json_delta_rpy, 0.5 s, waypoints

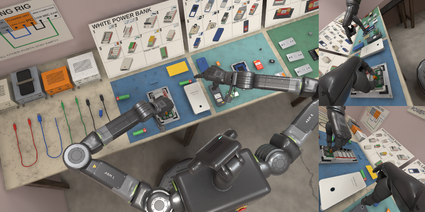R 485 -160 100, 20 17 -97, 74 62 26, 60, tips 15 -4 125, 15 98 126, 6 44 74, -10 40 66, -21 39 60. L 423 54 48, 0 -4 -100, -34 94 -3, 7, tips 14 -30 124, 15 -61 125, 7 -45 64, -10 -43 57, -22 -41 51. Base. Camera 55 209 1279, 32 -10 -94, -34 -94 -1

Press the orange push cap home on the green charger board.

{"right": {"position": {"x": -0.2, "y": 0.5, "z": 0.2}, "rotation": {"roll": -0.1, "pitch": -0.1, "yaw": 0.0}, "thumb": {"thumb_x": -0.9, "thumb_y": -0.8, "thumb_z": -0.5}, "index": {"index_x": -0.2, "index_y": -0.5, "index_z": -0.7}, "middle": {"middle_x": 0.0, "middle_y": 0.1, "middle_z": 0.0}, "ring": {"ring_x": 0.1, "ring_y": 0.1, "ring_z": 0.1}, "little": {"little_x": 0.3, "little_y": 0.2, "little_z": 0.5}}, "left": {"position": {"x": -20.1, "y": 85.2, "z": 8.5}, "rotation": {"roll": 1.3, "pitch": 0.0, "yaw": -11.8}, "grip": 0.55, "thumb": {"thumb_x": 0.4, "thumb_y": 33.1, "thumb_z": 0.1}, "index": {"index_x": -0.1, "index_y": -34.3, "index_z": 0.2}, "middle": {"middle_x": -0.2, "middle_y": 1.2, "middle_z": 9.6}, "ring": {"ring_x": 0.0, "ring_y": 1.5, "ring_z": 7.4}, "little": {"little_x": 1.1, "little_y": 1.8, "little_z": 7.3}}, "base": {"forward": -0.1, "left": -0.1, "turn_left": 0.0}}
